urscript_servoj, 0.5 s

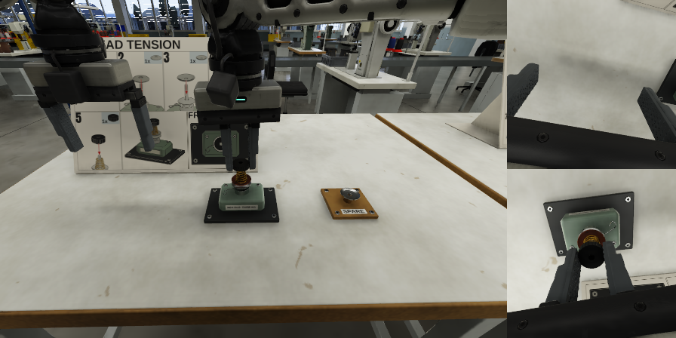R joints 126 -7 -106 68 -50 88 50, 414 93 99, 0 0 -100, -31 95 0, 26. L joints 146 58 -124 102 119 -99 50, 391 305 124, 0 0 -100, 21 -98 0, 110. Torso joints 237. Base. Head 11 33. Camera 127 17 279, 82 16 -55, 19 -98 0
servoj([2.1908, -0.1139, -1.8435, 1.1781, -0.8765, 1.5277, 0.8722]) # right
rq_move(195) # right
servoj([2.5398, 1.0085, -2.1667, 1.7812, 2.0796, -1.7332, 0.8716]) # left
rq_move(0) # left
set_torso([0.237])
set_base([0.000, 0.000, 0.0000])
set_head([0.1887, 0.5844])

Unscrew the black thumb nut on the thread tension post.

servoj([2.0904, -0.0921, -1.6990, 1.1769, -1.0266, 1.6122, -0.1819]) # right
rq_move(217) # right
servoj([2.5405, 1.0064, -2.1657, 1.7778, 2.0815, -1.7355, 0.8706]) # left
set_torso([0.236])
set_base([0.000, 0.000, 0.0001])
